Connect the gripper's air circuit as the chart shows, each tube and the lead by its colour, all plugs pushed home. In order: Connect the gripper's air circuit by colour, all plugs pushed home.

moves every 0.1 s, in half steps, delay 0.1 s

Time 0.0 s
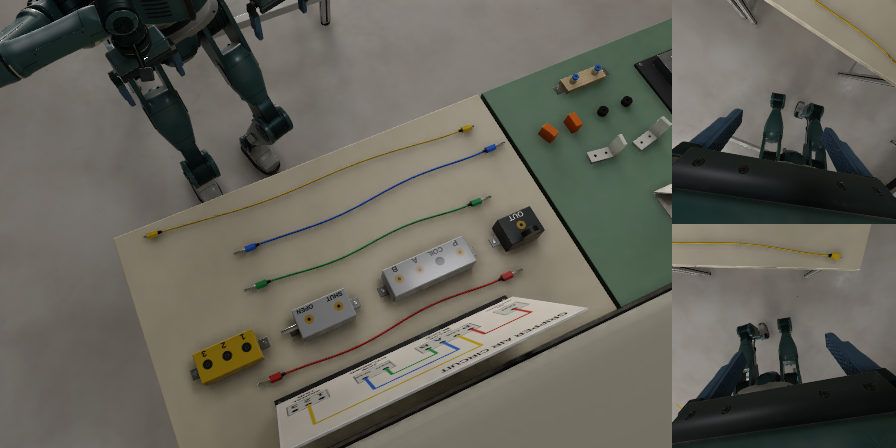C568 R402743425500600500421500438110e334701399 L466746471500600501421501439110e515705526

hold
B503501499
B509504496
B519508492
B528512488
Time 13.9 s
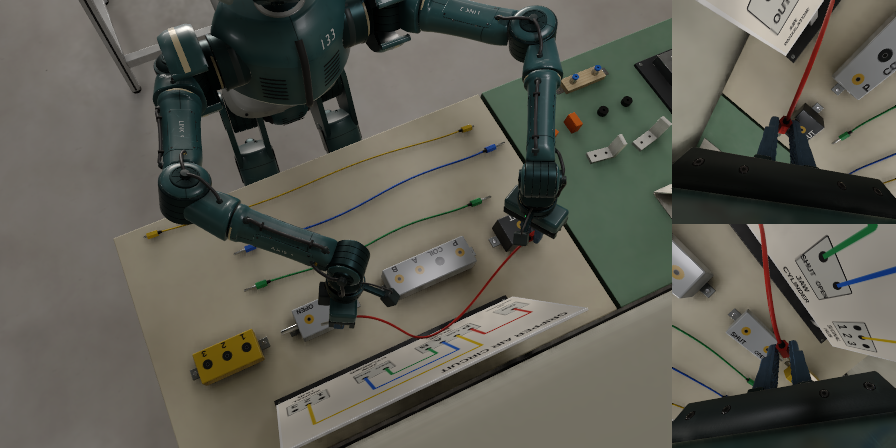C568 R499772308495597476494475403016e433712350 L598772352521597486426525563016e593714435

R584476555494518469500 L506476521473480516500
R586480555495518467500 L506480521473482516500
R588484559495518467500e527488510 L508484523472482518500
R588488559494518469500e535488513 L508488523474482518500
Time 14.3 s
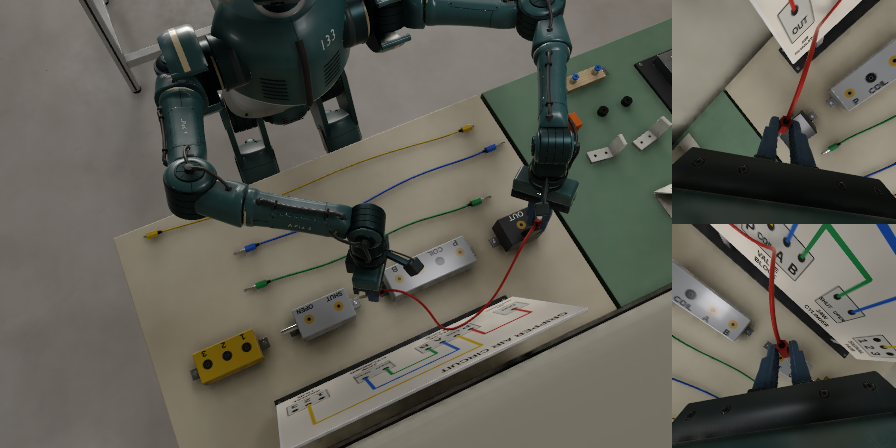C568 R517767320514595471475475407016e437711351 L600767357513594469415527546016e598716449

R589492561494518469500e541492515 L508492525475482516500
R589496561494516469500 L506494525475484516500
R588498559492516469500 L506498523475484516500
R588500559494518469500 L508502523475482516500
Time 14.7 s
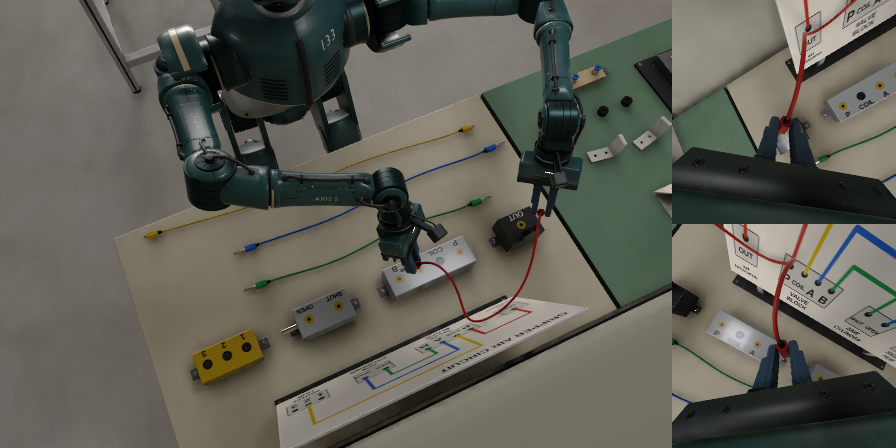C568 R537765334531588463457479412016e446709355 L601764362506587452407522529016e602720463

R588504559494518469500 L508506525475482516500
R586510559494518469500e562508533 L508508525473482516500
R578518554493518467500e561512535 L506516523473482516500
R566528547493518467500e556522533 L506526521473484516500
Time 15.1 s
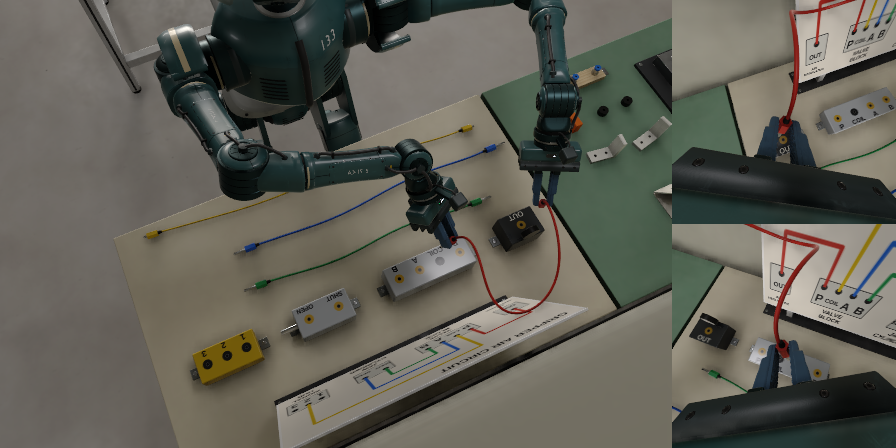C568 R556766347544577455442486420016e460711361 L603765367504577436402514512016e602726477

R544552532494518469500 L505550514475484516500
R523572516494516473500 L503570508477484514500
R507574507495510482500 L502570502483490511500
R500564502499506488500 L500562502492494505500
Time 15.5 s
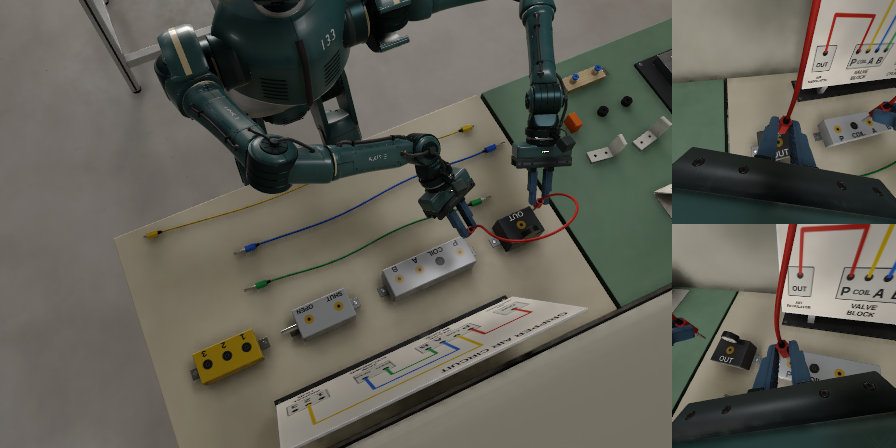C568 R567776354553564444430497429016e469719366 L604776370504564423400503497016e601731487

R498546500 L500544500496498502500
R500528500e508512505 L500526500
R500514500 L500514500
hold
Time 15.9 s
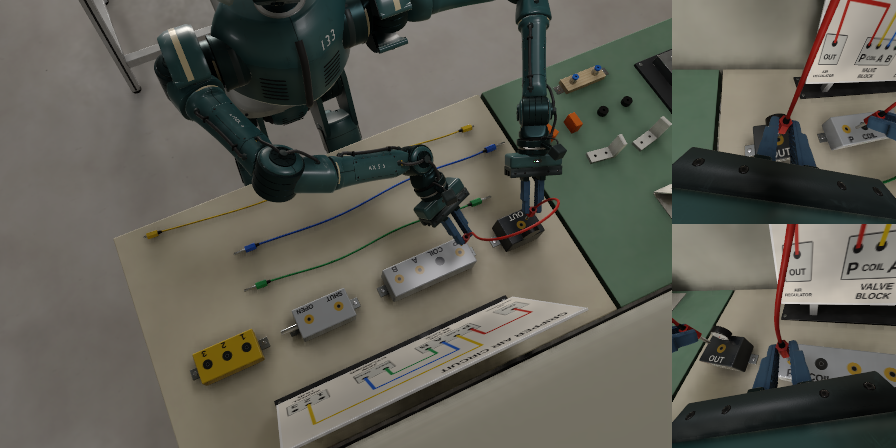C568 R567787354555561443428500431016e471726366 L604786370504560420400500495016e601732487

L500502500500498500500
hold
hold
hold
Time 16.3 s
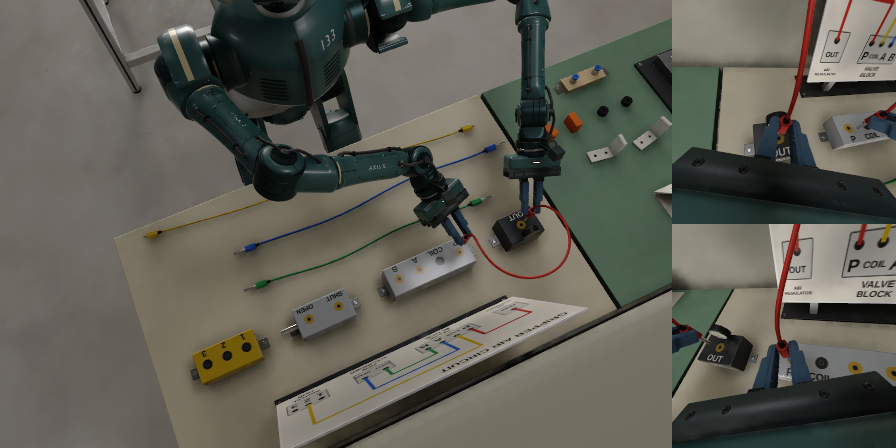C568 R567788354555561443428500431016e471726366 L604787370505560420400500494016e601732486

hold
hold
hold
hold
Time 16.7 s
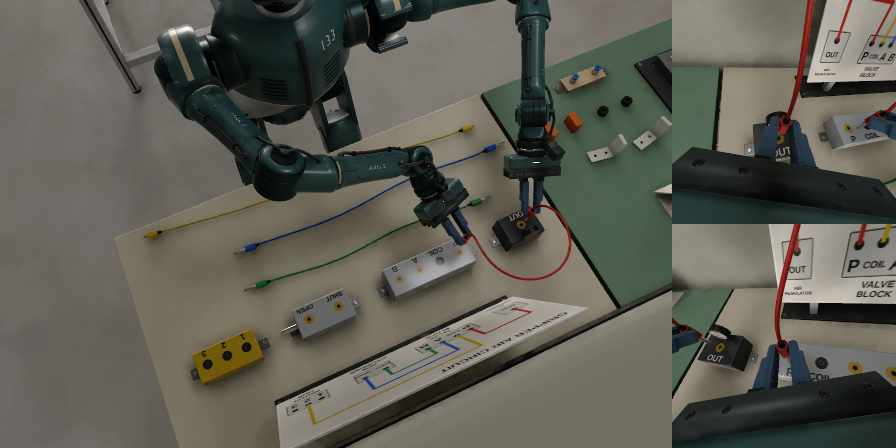C568 R567788354555561443428500431016e471726366 L604787370505560420400500494016e601732486

hold
hold
R501508492 L498508498
R503516484 L496518496
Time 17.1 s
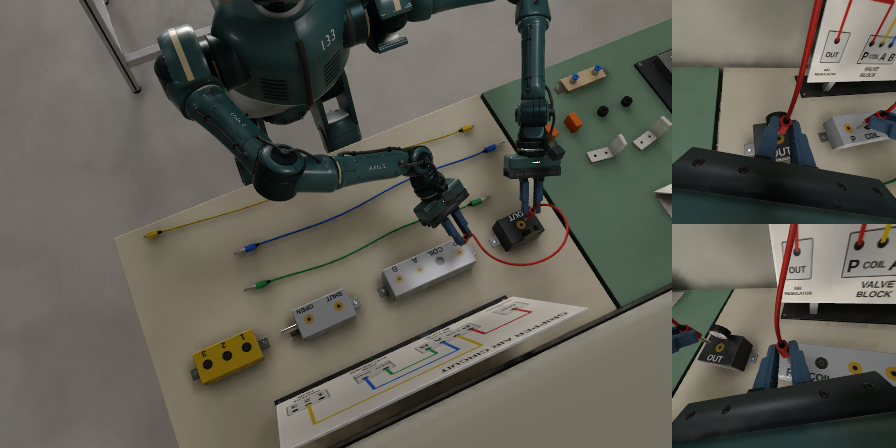C568 R567788354555561443428500431016e471726366 L604786370505560420400500494016e601732486

R503520488 L496524498
R502520498e500526498 L498524500
R500518500e498528496 L500518500
R498516500e494526498 L500516500
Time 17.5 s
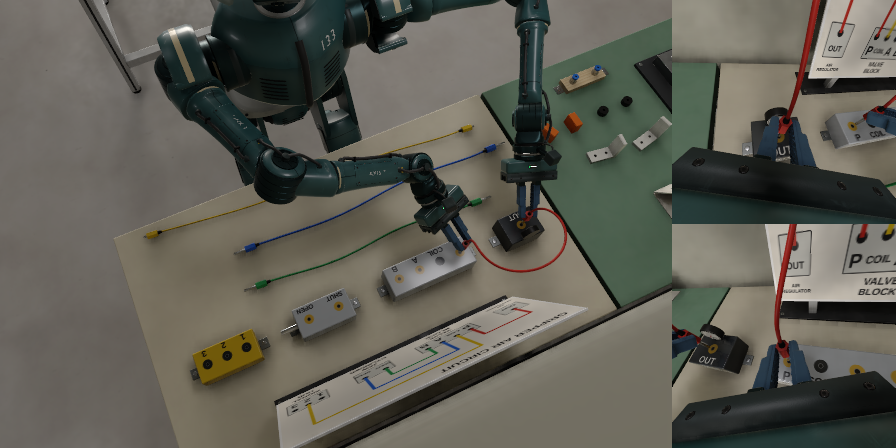C568 R568792352555561443428500431016e471730366 L603791370505560420400500494016e601733485

R500512500e496518498 L500514500
R502510500e502508502 L500510500
R500508500 L500508500
hold
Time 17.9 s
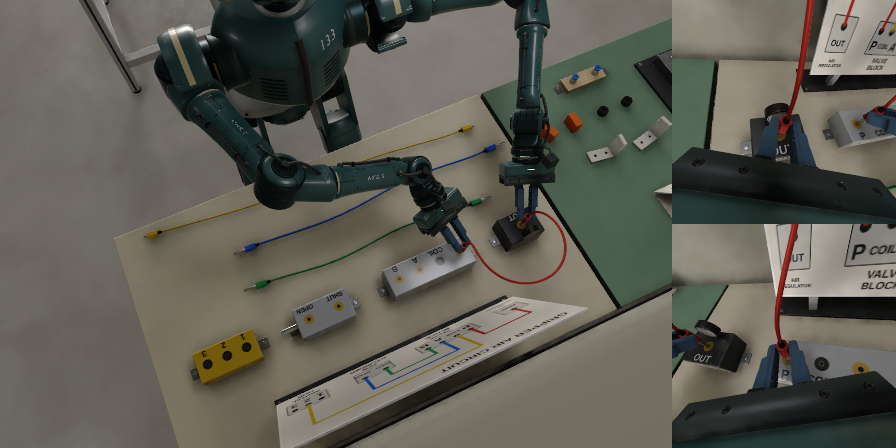C568 R567795352555561443428500431016e470733366 L603794370505560420400500494016e601733484

hold
hold
R500512500 L500512500
R500526500 L500526500
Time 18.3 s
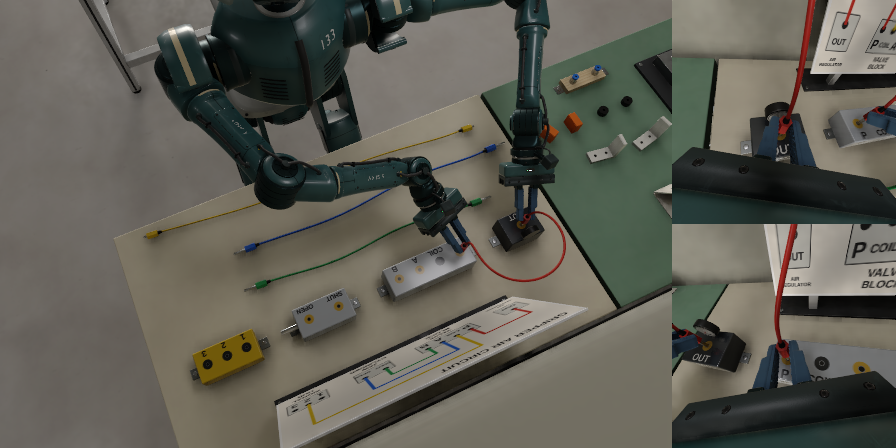C568 R567795352555561443428500431016e470734366 L603794370505560420400500494016e601733483

R500534500498502500500 L500534500
R500540500 L500540500
R500540500 L500542500
R500546500 L500550500
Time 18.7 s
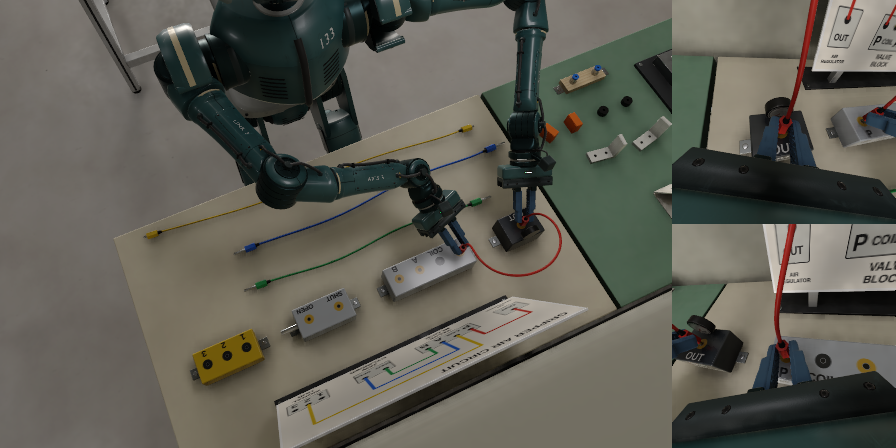C568 R567798352556558441427499431016e471737367 L603797370505558419400500494016e602734482

R500532500 L500538500
R500528500e494518500 L500530500
R500516498e490518495 L500518500
R500506498 L500508500
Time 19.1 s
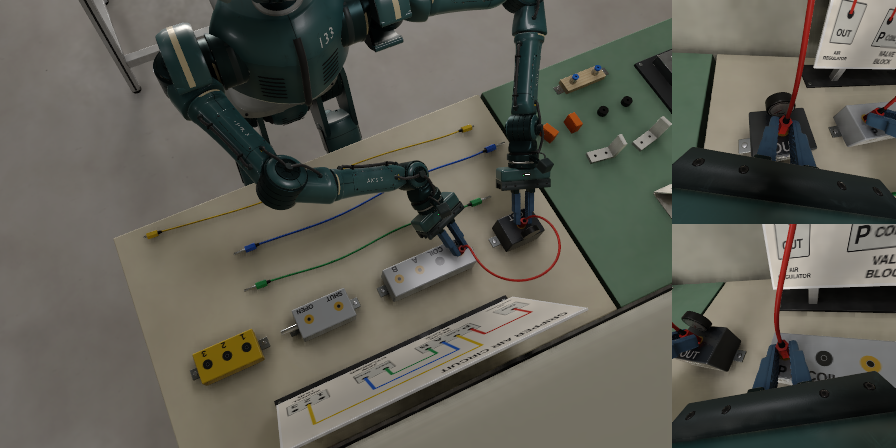C568 R567801352556558440427499431016e471740367 L603800369505557418400500494016e602736481

R498504498 L498506500
R498504498504500502500
L498506500504500500500
hold
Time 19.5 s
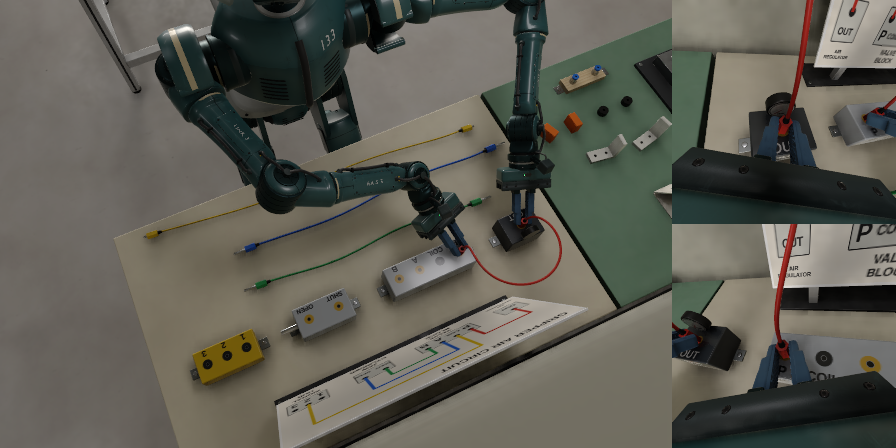C568 R567801352556559442428500431016e470741366 L604800369505559419400500494016e602735482

hold
R498504500502500502520 L498506502502500500520
hold
R500502498
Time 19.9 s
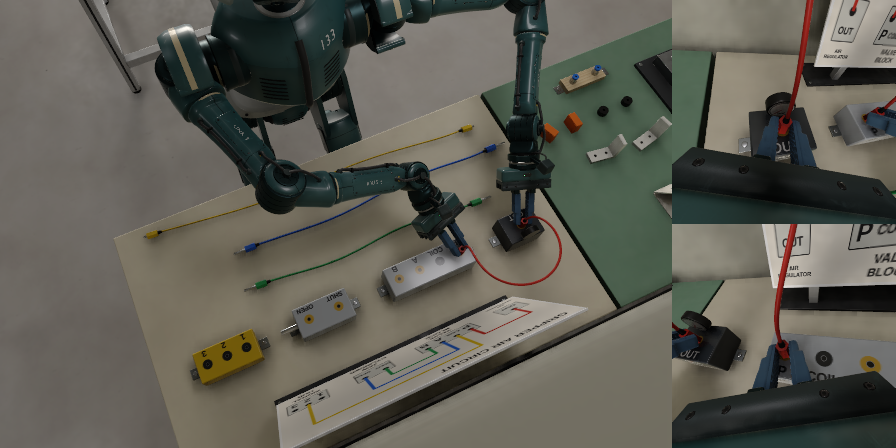C568 R567801352556560442428500431018e470741366 L603801370505560420400500494021e602735482

hold
R500498504 L500498502
R489488513 L499488514
R478476520 L500478530
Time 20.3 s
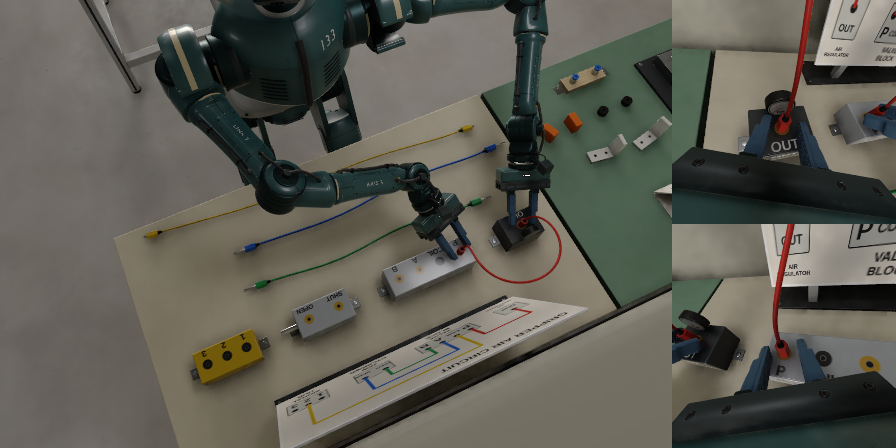C568 R567801352555560442428500431036e470741366 L603801370505560420400500494036e602735482

R472466528 L499466540
R472464528 L497464540
R482476519 L498476526
hold
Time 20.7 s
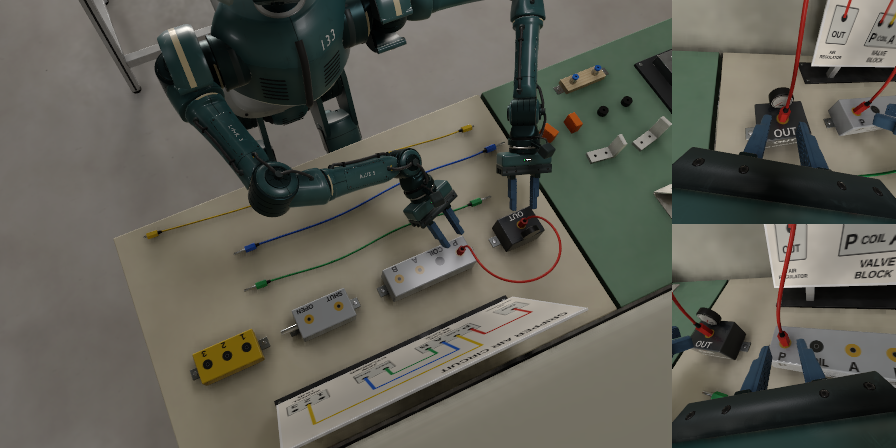C568 R562794358555560442428500431036e467736363 L603794377505560420400500494036e599733491

hold
hold
R488486503501496508500e493476493 L496486506508506497500
R473472506505490516500e483456487 L491472511517510491500e500496504
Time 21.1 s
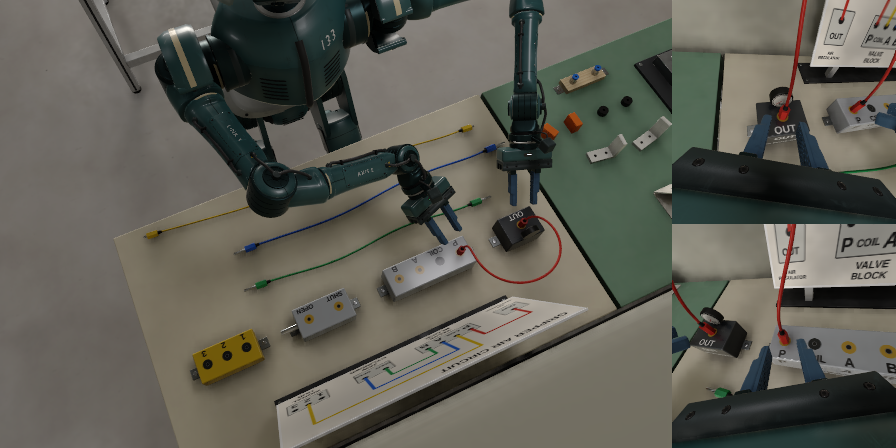C568 R561794358555560442428500431036e466736362 L603793378505560420400500494036e599733493

R459460507506486525500 L487462515521514486500
R451458506506484531500 L484458519525518484500
R446458502505482533500 L483458517527520484500
R442464497507480533500 L483464513528520482500
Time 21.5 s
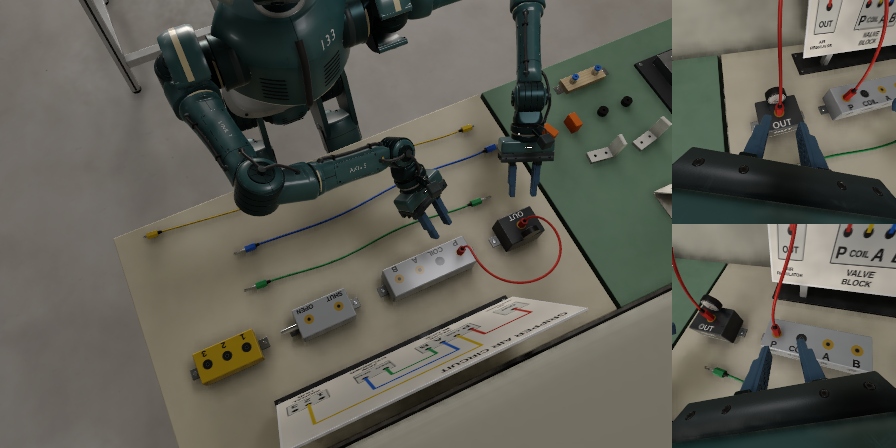C568 R553786360549571450435491424036e461725359 L600785382503571430401510505036e598732494

R438468493507482533500 L485470509528518482500
R435472491507482533500e459462487 L485474507529518484500
R431478486507482533500e459464489 L486478505530520482500
R429484480507482533500e478482494 L488484501528518482500e510478455
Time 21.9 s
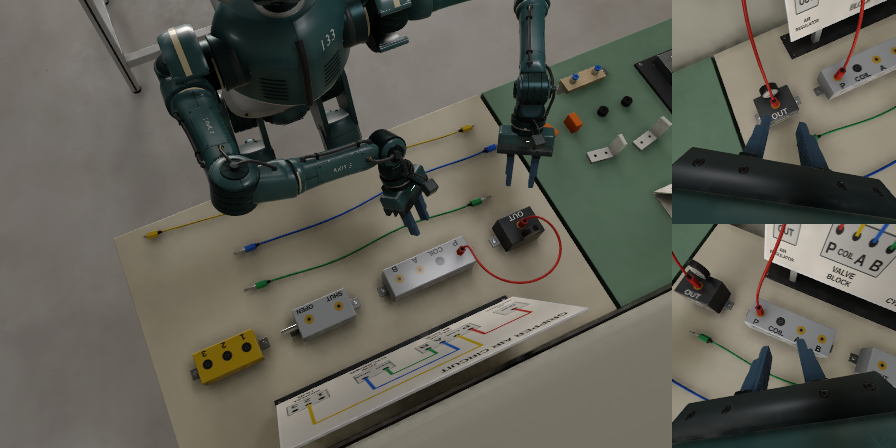C568 R540778359537584460450481415036e452716355 L597778384504584446405520523036e600730489

R426490476507482535500e457482489 L488488497528518482500
R422492474507482533500e455484488 L490492497528518482500
R418496471507482533500e455488488 L488498499529520484500
R418500471507482533500e457492490 L488500497529520484500
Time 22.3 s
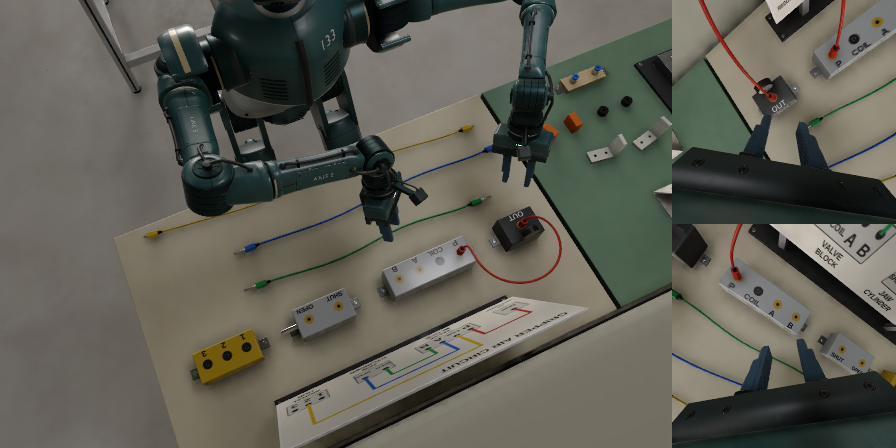C568 R524775354520593469468476408036e442711353 L594775384510592463413526541036e602726479

R418504473507482533500e460494493 L486504497528518482500
R414506473507482533500e460496493 L486506501528518482500
R412508475507482533500e460498493 L486508503528520482500
R412510477505482533500e464498495 L486512503528520482500
